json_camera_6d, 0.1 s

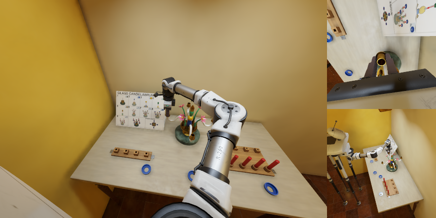R 30 31 763, 0 79 61, 12 -61 78, 24. Base. Camera 1486, 0 -79 -62
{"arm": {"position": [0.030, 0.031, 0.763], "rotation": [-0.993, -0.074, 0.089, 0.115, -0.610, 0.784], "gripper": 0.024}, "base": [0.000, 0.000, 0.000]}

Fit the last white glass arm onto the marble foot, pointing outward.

{"arm": {"position": [0.030, 0.035, 0.766], "rotation": [-0.993, -0.075, 0.087, 0.115, -0.611, 0.783], "gripper": 0.000}, "base": [0.000, 0.000, 0.000]}
